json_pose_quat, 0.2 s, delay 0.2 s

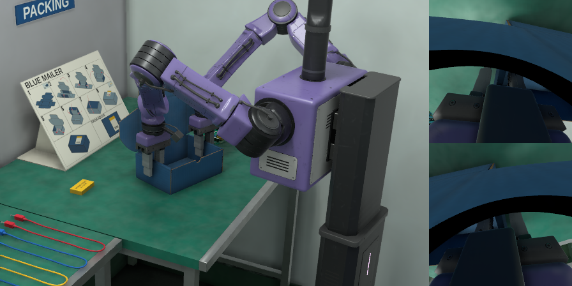R 441 -76 51, 0 0 -100, -17 -99 0, 32. L 476 136 54, 0 0 -100, -16 -99 0, 32. Base. Camera -651 1523 929, 50 -76 -40, -83 -56 4
{"right": {"position": [0.441, -0.076, 0.051], "rotation": [0.002, 0.997, -0.083, -0.002], "gripper": 0.032}, "left": {"position": [0.476, 0.136, 0.054], "rotation": [0.002, -0.997, 0.083, 0.000], "gripper": 0.032}, "base": [0.000, 0.000, 0.000]}

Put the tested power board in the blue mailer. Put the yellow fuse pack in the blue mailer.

{"right": {"position": [0.433, -0.127, 0.116], "rotation": [0.002, 0.996, -0.088, 0.018], "gripper": 0.078}, "left": {"position": [0.482, 0.193, 0.116], "rotation": [-0.002, -0.999, 0.044, 0.001], "gripper": 0.072}, "base": [0.000, 0.000, -0.001]}
